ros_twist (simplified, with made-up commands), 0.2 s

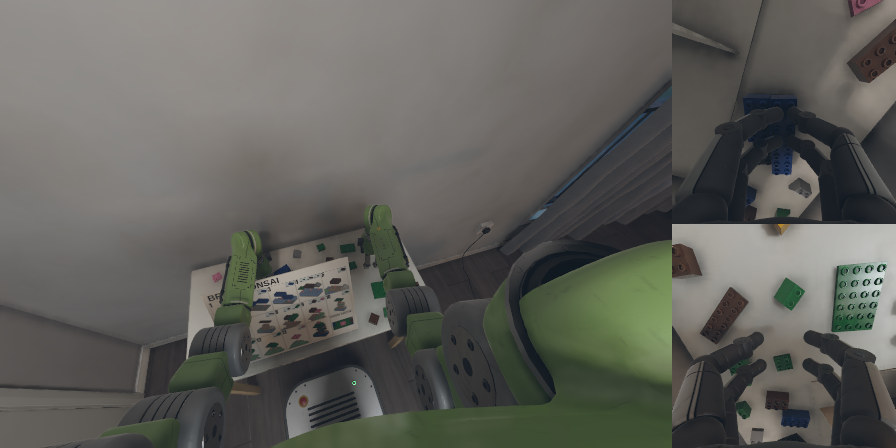R 501 -275 71, 0 0 -100, -98 19 0, 44, tips 18 -30 146, 18 30 147, -18 30 146, -18 -30 147. L 540 125 45, 1 0 -100, 93 36 1, 3, tips 19 10 147, 18 -9 146, -18 -9 146, -18 10 146. Base. Camera 102 -23 908, 57 -17 -81, -29 -96 0

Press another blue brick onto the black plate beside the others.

right_twist: {linear: {x: -0.002, y: -0.001, z: 0.001}, angular: {x: 0.00, y: 0.00, z: 0.00}}
right_gripper: {position: 0.044}
right_thumb: {thumb_x: 0.000, thumb_y: 0.000, thumb_z: 0.000}
right_index: {index_x: 0.000, index_y: 0.000, index_z: 0.000}
right_middle: {middle_x: 0.000, middle_y: 0.000, middle_z: 0.000}
right_ring: {ring_x: 0.000, ring_y: 0.000, ring_z: 0.000}
left_twist: {linear: {x: -0.011, y: -0.001, z: -0.023}, angular: {x: 0.00, y: 0.00, z: 0.00}}
left_gripper: {position: 0.004}
left_thumb: {thumb_x: 0.000, thumb_y: 0.000, thumb_z: 0.000}
left_index: {index_x: 0.000, index_y: 0.000, index_z: 0.000}
left_middle: {middle_x: 0.000, middle_y: -0.005, middle_z: 0.001}
left_ring: {ring_x: 0.000, ring_y: 0.000, ring_z: 0.000}
cmd_vel: {linear: {x: 0.000, y: 0.000}, angular: {z: 0.00}}
